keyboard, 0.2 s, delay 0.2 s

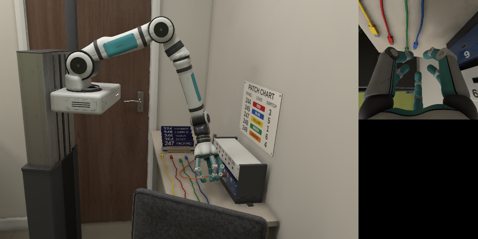R 154 541 1052, 18 85 -50, 81 -42 -42, 45, tips 0 -30 147, 29 -9 147, 18 25 146, -18 25 147, -29 -10 147. Base. Camera 651, 1 27 96, 100 -5 0

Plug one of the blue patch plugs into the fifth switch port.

> d1 f12 s9 i1 e3
